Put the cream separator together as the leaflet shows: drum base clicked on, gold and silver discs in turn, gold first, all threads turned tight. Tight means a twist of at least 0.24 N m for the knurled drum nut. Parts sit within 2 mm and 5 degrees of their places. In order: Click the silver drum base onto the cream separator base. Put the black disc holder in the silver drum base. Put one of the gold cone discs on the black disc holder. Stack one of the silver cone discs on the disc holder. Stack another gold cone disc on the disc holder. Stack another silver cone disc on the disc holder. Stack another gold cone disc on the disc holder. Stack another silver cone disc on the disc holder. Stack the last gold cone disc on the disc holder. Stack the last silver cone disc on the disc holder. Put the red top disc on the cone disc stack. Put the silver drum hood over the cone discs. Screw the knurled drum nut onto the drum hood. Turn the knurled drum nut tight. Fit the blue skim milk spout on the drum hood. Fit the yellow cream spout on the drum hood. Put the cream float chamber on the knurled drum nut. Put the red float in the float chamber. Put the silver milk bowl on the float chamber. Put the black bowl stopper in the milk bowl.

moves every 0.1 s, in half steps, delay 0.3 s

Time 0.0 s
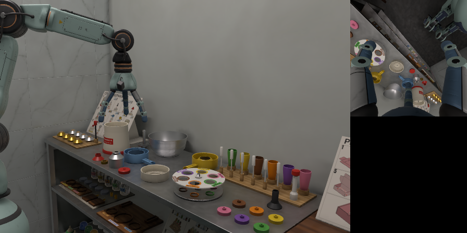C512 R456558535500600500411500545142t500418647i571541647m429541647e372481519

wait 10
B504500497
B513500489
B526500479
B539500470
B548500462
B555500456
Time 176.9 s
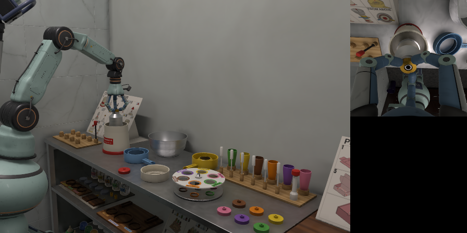C512 R421585697500600500527500404028t500478632i521502631m485518632e372492632

Rt500490512i492510507m498486506
Rt500462517i527525519m468509518
Rt500449512i548531515m449526513
Rt500457503i549527505m452525510
Rm466518498
Rt500488497i513508496m486506496
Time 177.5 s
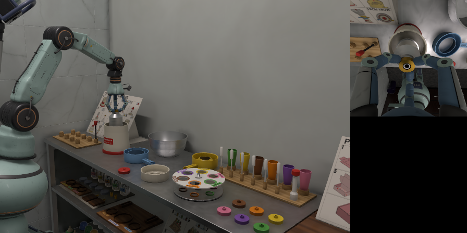C512 R421584696500600500526500403038t500465645i521513642m482513639e371492631

hold
R500498500t500496499
R500484500t500498500
R500466500500498500500t500502500i498499500m501499500
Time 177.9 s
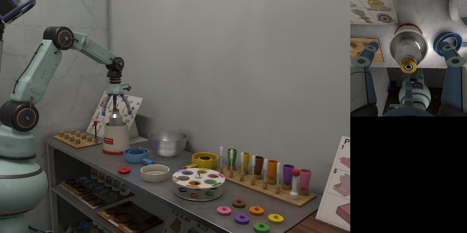C512 R420585697500600500525500403142t500420647i570540647m431540647e371492632

R502454498500480500500
R504454496500456500500
R508468490500438500500
R516484482500428500500
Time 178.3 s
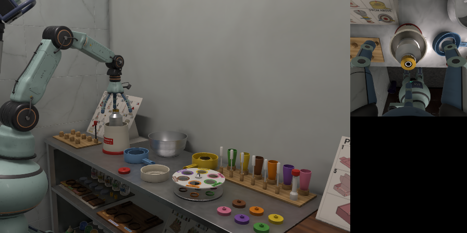C512 R420580697500600500528500404142t500419647i570540647m430540647e370491630

R524500470500426500500
R528512464500424500500
R530520462498424500500
R530524462498424500500
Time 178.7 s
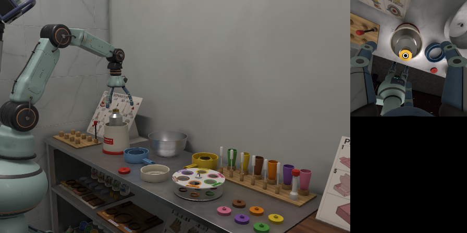C512 R423574694500600500569500428142t500420646i569540647m431540647e370490628

R530526462500424500500
R530524460500424500500
R530524460500426500500
R530524462500426500500
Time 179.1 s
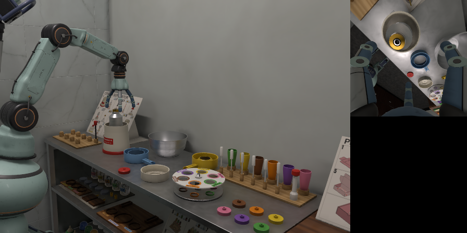C512 R430579685500600500598500478142t500420646i569540647m431540647e372490626

R530526462498424498500
R530526462498424498500
R528528464500422500500
R526530466500422500500
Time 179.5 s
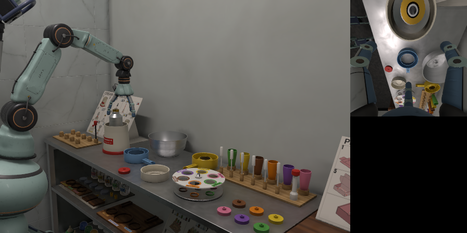C512 R436584678499600501596500528142t500420646i569540647m431540647e374490624

R524532468500424500500
R524532470498424500500
R522534474498426498500
R518536476500424498500
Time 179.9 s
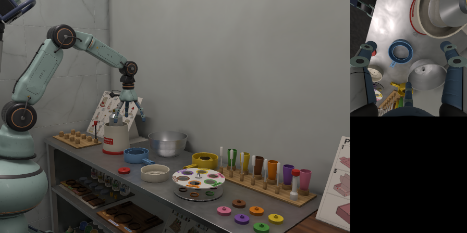C512 R443591669500600500558500582142t500420646i569540647m431540647e379492623

R516536478500424500500
R516538480500424500500
R514542482500424500500
R510542486500424500500
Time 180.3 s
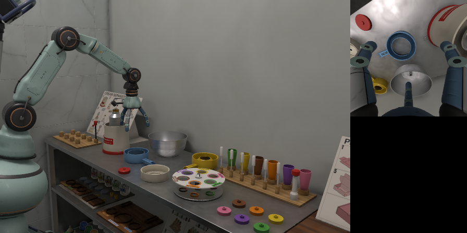C512 R447598664500600500511500599142t500420646i569540647m431540647e382493623

R508542488500424498500
R508544490500424498500
R506546492500424500500
R504546494498426500500
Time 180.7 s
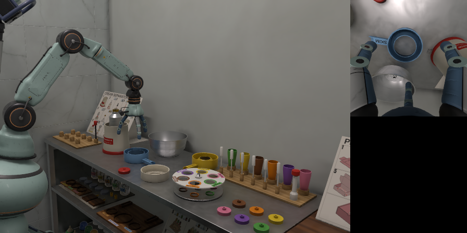C512 R450607660499600500454500589142t500420646i569540647m431540647e386497624

R502538496500440498500
R500530498500456500500
R500518498500474500500
R502506502500488500500
